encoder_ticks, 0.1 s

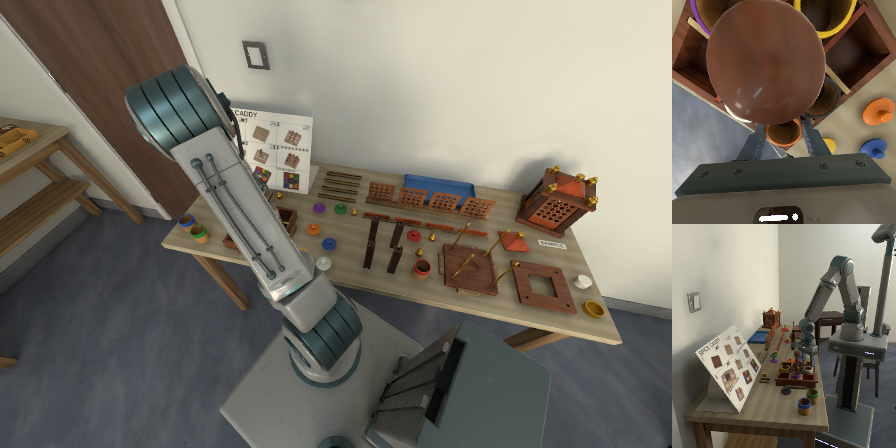R joints 8 35 -19 121 20 32 -20, 426 -164 59, -10 4 -99, -38 -92 0, 51. Torso joints 559. Base. Head -55 52. Camera -33 89 743, 36 -50 -79, -82 -58 0
2141,2451,1832,3430,2280,2416,1820,51,559,0,0,2048,1427,2639

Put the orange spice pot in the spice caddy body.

2143,2455,1834,3430,2282,2412,1819,41,559,0,0,2048,1427,2639
